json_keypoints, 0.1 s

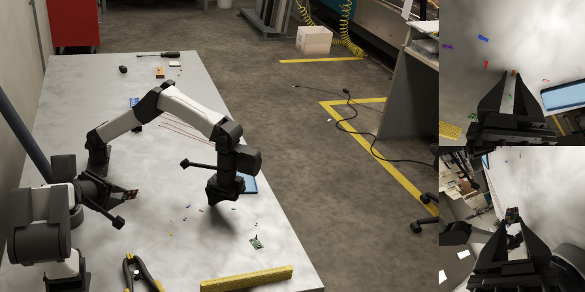R 167 -38 108, 51 72 -47, -37 -31 -87, 29. L 423 48 12, 2 -1 -100, 59 81 0, 20. Camera 275 -1005 865, 13 84 -53, 99 -12 5
{"right": {"points": [105.4, -123.6, 165.0, 175.9, -29.9, 129.5, 157.8, -45.3, 86.8]}, "left": {"points": [420.2, 48.9, 132.0, 434.4, 63.8, 12.2, 410.9, 31.7, 12.0]}}

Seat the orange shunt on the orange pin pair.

{"right": {"points": [105.4, -123.5, 165.2, 174.0, -31.5, 125.1, 159.7, -43.7, 91.2]}, "left": {"points": [420.0, 49.1, 132.0, 433.7, 62.9, 12.1, 411.6, 32.6, 12.0]}}
